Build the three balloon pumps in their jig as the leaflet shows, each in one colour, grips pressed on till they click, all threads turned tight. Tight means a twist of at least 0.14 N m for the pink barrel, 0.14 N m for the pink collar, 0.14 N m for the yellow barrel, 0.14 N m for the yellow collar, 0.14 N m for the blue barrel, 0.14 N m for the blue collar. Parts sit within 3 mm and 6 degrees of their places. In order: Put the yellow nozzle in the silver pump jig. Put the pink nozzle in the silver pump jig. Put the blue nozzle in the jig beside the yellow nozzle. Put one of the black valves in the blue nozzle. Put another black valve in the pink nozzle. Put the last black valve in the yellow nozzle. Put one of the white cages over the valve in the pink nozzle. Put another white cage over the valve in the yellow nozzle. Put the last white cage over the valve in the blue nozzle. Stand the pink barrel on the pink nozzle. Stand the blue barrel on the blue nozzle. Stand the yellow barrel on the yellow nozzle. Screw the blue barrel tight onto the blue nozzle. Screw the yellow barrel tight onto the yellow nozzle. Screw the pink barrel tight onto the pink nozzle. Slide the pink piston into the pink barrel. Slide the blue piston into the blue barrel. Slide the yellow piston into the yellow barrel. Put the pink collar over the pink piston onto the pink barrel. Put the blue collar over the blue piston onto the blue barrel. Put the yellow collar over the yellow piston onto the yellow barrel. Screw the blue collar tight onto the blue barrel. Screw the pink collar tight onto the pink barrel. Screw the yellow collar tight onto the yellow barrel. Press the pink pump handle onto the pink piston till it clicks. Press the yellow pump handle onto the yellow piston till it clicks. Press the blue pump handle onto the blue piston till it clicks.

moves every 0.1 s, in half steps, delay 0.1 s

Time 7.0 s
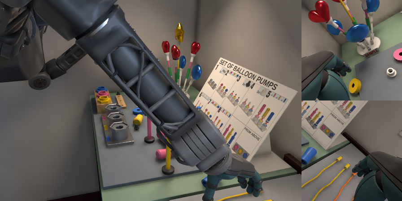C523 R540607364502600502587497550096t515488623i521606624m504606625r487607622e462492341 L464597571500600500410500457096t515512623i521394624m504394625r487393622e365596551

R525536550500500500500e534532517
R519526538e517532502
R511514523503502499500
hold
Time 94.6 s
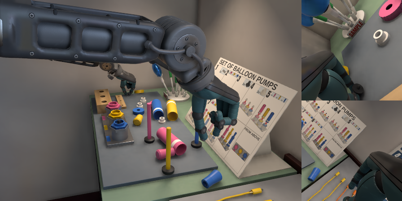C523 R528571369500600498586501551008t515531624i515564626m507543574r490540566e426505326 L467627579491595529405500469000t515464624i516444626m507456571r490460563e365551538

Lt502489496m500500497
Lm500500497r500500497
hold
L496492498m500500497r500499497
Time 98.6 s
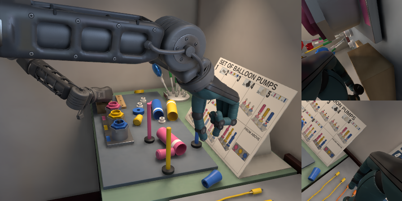C523 R528571369500600498586501551008t515531624i515564626m507543574r490540566e426505326 L441615540479524595402497479006t515469624i516440626m507455563r490458556e359554524

Lt500501500i499496499m500501505r500502507
Li500499500m500502505r500502506
L500488500498500499500i500501500m499500507r500501505
L500464500
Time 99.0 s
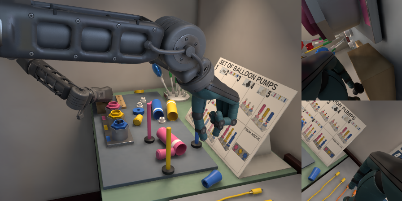C523 R528571369500600498586501551008t515531624i515564626m507543574r490540566e426505326 L441615540479524595402497479009t515470624i515435625m507457568r490460563e359554524

L499452502486496497500m500499504
L500460504469492496500
L500472504453490492500
L499480506445488489500m500500501
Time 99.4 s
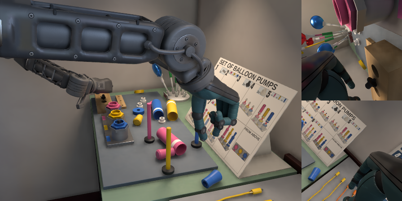C523 R528571369500600498586501551008t515531624i515564626m507543574r490540566e426505326 L441608540477538589403496477008t515470624i515436625m507457573r490460566e354554527

L501484507442486487500
L500488509440486486500e466490519
L500488509440488486500
L498488513441488485500
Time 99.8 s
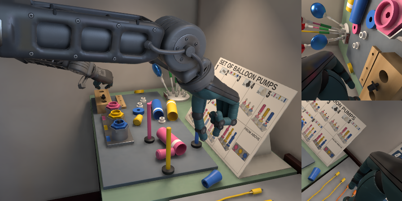C523 R528571368500600498586501551008t515531624i515564626m507543574r490540566e426505326 L441606540475573564405493470008t515470624i515436625m507457574r490460566e347552530

L497490510443486485500
L497492510447486485500
L498492508453490486500
L498494508461492488500
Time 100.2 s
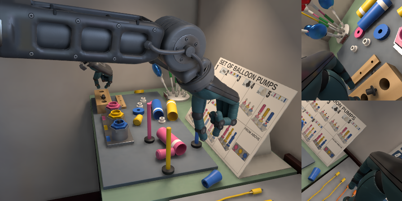C523 R528571369500600498586501551008t515531624i515564626m507543574r490540566e426505326 L441605541479593529407490465008t515470624i515436625m507457574r490460566e340550533

L497504505471494490500
L499520502481494493500
L500524500
L500514500
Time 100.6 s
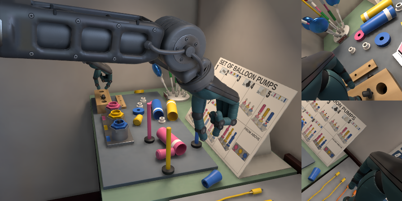C523 R528571369500600498586501551008t515531624i515564626m507543574r490540566e426505326 L441607541484598510408489463008t515470624i515436625m507457574r490460566e336548534

L502504501500500500500
hold
L500500500
L500500500500502500500t500502500i500498500
L500504500500506500500
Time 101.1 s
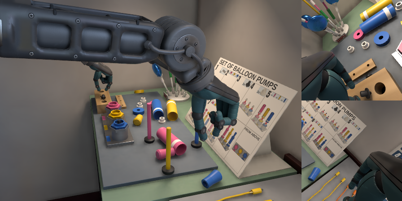C523 R528571369500600498586501551008t515531624i515564626m507543574r490540566e426505326 L441608541484598510408489463008t515470624i515436625m507457574r490460566e336548534

L499508497500510500500
L500512496500514500500
L502518496500514500500
L500522500502510501500
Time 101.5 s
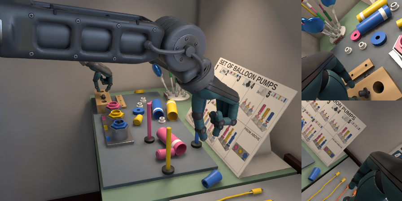C523 R528571369500600498586501551008t515531624i515564626m507543574r490540566e426505326 L441609541484598511406489468011t515472624i515435625m507457574r490460566e336548536

L501526498
L501524498500502500500
L501518498
L499508502
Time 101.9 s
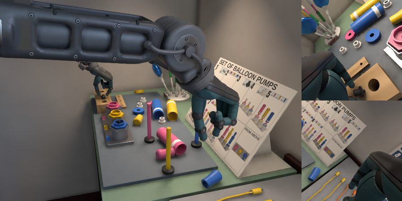C523 R528571369500600498586501551008t515531624i515564626m507543574r490540566e426505326 L441614541485598512404488473011t515472624i515435625m507457574r490460566e337548537

hold
L500502500
hold
hold
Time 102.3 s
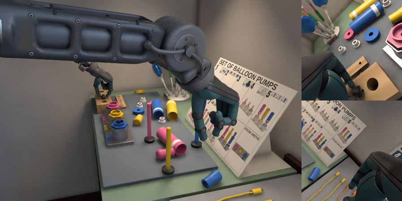C523 R528571369500600498586501551008t515531624i515564626m507543574r490540566e426505326 L441615541485598512404488473011t515472624i515435625m507457574r490460566e337548537

Lt500496500i500505500
hold
Lt500496500i500505500
Lt500497500i500505500
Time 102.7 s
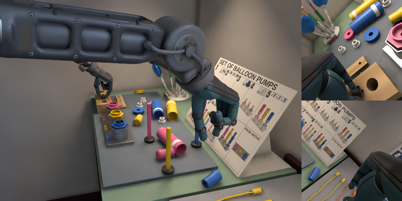C523 R528571369500600498586501551008t515531624i515564626m507543574r490540566e426505326 L441615541485598512404488473006t515469624i515439625m507457574r490460566e337548537

Lt500497500i501505500
Lt500497500i501505500
Lt500499500i500502499
Lt501495499i501506498m500500499r500500499
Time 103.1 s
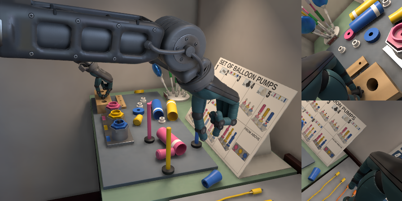C523 R528571369500600498586501551008t515531624i515564626m507543574r490540566e426505326 L441615541485598512404489473002t515467624i516443626m507457574r490460566e337548537

Lt501490497i501510496m500500497r500500497
Lt502489496i502510496
Lt502488496i502511496m500500497r500500497
Lm500500497r500500497
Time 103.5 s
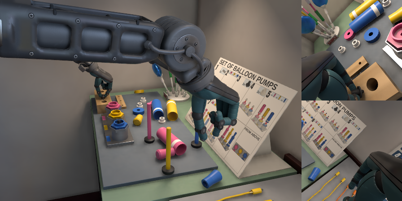C523 R528571369500600498586501551008t515531624i515564626m507543574r490540566e426505326 L441615541485598512404489473001t515466624i516444625m507457572r490460563e337548537

Lt501489497m500500497
Lm500500497r500499497
hold
L500496500m500500497r500499497
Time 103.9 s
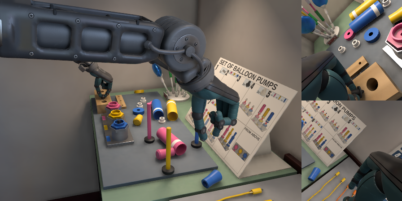C523 R528571369500600498586501551008t515531624i515564626m507543574r490540566e426505326 L441615541485598512404488473001t515466624i516444625m507456568r490459559e337548537

L500480500
L503462493504502500500m500500497r500499498e498498508
L514456467518506500500
L526462437534512503500
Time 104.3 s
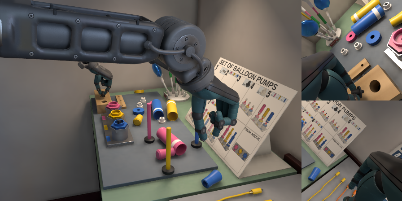C523 R528571369500600498586501551008t515531624i515564626m507543574r490540566e426505326 L442610540485598515404489474001t515466624i516444625m507456565r490458557e336547537

L538472407549516504500t502488497m500499498r500499499
L546476396558520504500
L547480394559520502500e579522452
L544484401557520501500e593514483
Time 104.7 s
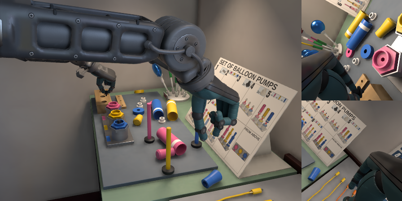C523 R528571368500600498586501551008t515531624i515564626m507543574r490540566e426505326 L450604520487584553401495484001t515466624i516444625m507455563r490457555e349553525

L535490419550516498500e589508495
L527498435541514498500e569506482
L516514459523508498500
L508528479509504500500
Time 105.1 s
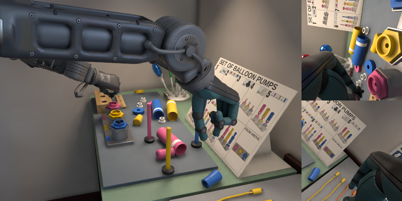C523 R528571368500600498586501551008t515531624i515564626m507543574r490540566e426505326 L457603508494565576400500493001t515465624i516444625m507455563r490457555e364555522

L502524496502502501500
hold
hold
L499500502
hold
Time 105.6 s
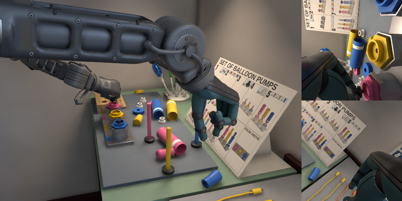C523 R528571369500600498586501551008t515531624i515564626m507543574r490540566e426505326 L457606507495564576400500493001t515465624i516444625m507455563r490457555e364555521

hold
L502510501499498497500
L501520503497498496500
L501522503
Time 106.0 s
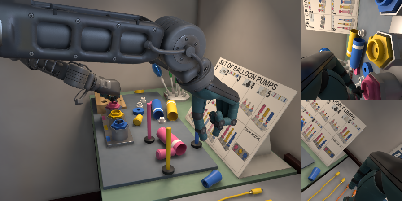C523 R528571369500600498586501551008t515531624i515564626m507543574r490540566e426505326 L457607507495565576400500493001t515465624i516444625m507455563r490457555e364555521

L502518501
hold
hold
L500500500498500499500
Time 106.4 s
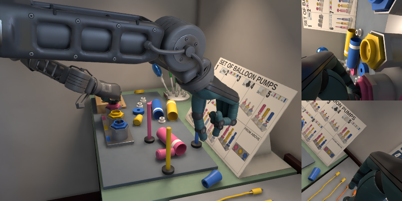C523 R528571369500600498586501551008t515531624i515564626m507543574r490540566e426505326 L457610508495565576400501493001t515465624i516444625m507455563r490457555e365555521

Lt503488496i501510497
hold
Lt501494498i501505498
Lt499501500i500501499
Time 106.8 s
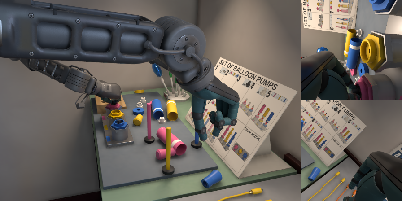C523 R528571369500600498586501551008t515531624i515564626m507543574r490540566e426505326 L457610508495566575400501492001t516465624i516443626m507455563r490457555e365555521

Lt499503500i500499499
Lt500504500i500497500
Lt500504500i500496500
hold
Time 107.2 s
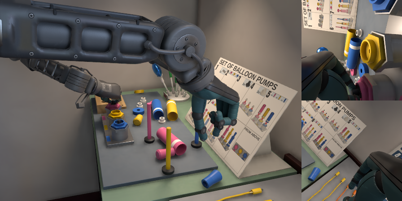C523 R528571369500600498586501551008t515531624i515564626m507543574r490540566e426505326 L457610508495566575400501493004t515468624i516442625m507455563r490457555e365555521

hold
Lt500504501i499497501
L498486499i499496501
L498460499t501504501
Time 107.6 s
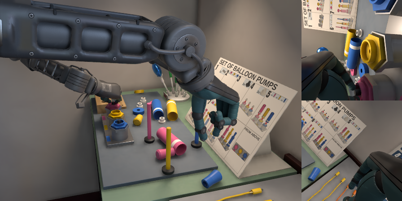C523 R528571369500600498586501551008t515531624i515564626m507543574r490540566e426505326 L457610508495566575400501493006t514469624i516440625m507455563r490457555e365555521

L500426500t501500500m500500502r500501503
L502398501t500498500m500503504r500502506
L500378500m500501507r500502507e500498509
L500368500m500500504r500501506e508498506
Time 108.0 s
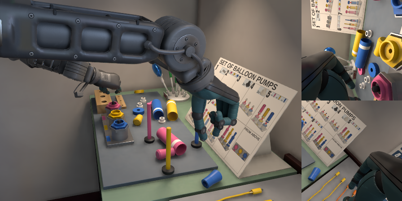C523 R528571369500600498586501551008t515531624i515564626m507543574r490540566e426505326 L457594507496566575400502493009t515471625i515437626m507457565r490459560e363554523

L500362500m500500503r500501504e516500499
L500360500m499500502r500500503e527500491
L505400509501504512500
L513472524501514534500m500500502r500500501
